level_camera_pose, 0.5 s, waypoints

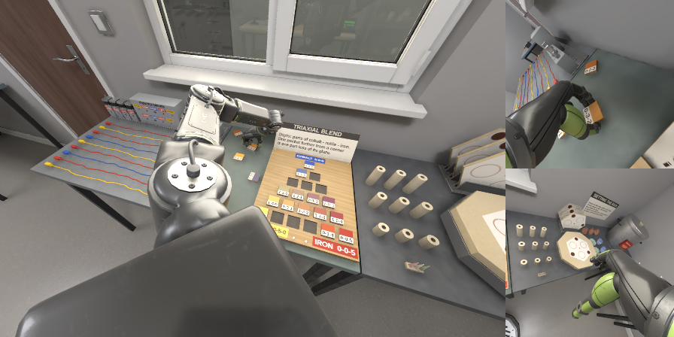R 445 119 -12, 0 100 0, 89 0 46, 96, tips 15 -12 123, 21 106 124, 4 106 125, -13 107 122, -28 104 102. L -1 580 657, -2 100 0, 82 2 -57, 39, tips 15 -19 124, 24 -73 126, 6 -73 125, -10 -40 65, -22 -39 59. Base. Head 63 49. Camera 597, 0 75 66, 100 0 0
R611530247500600500589500546096t500500500i500500500m500500500r500500500l500500500 L500645414498600500582502443039t500500500i500500500m500500500r500500500l500500500 B500500500 E500500

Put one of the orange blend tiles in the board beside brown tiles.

L500640413499600501582502443022t501482496i499511498m500509498r500500495l502499496 B499500500 E499500
